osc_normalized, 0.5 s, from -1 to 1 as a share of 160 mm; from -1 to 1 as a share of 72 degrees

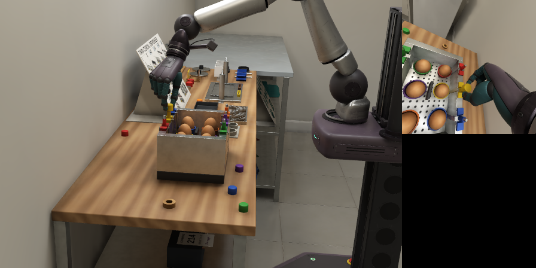R 595 193 180, 1 -1 -100, 40 91 -1, 11, tips 15 29 124, 15 65 126, 6 45 63, -10 43 56, -22 42 51. Base. Camera 375 1628 593, 8 -94 -33, -99 -10 3

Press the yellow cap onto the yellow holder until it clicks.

[0.024, 0.062, 0.131, 0.000, 0.000, 0.000, 0.68, 0.002, -0.018, 0.001, 0.000, 0.020, 0.001, 0.000, -0.003, 0.035, 0.001, -0.011, 0.026, 0.001, -0.007, 0.024, 0.000, 0.000, 0.000]
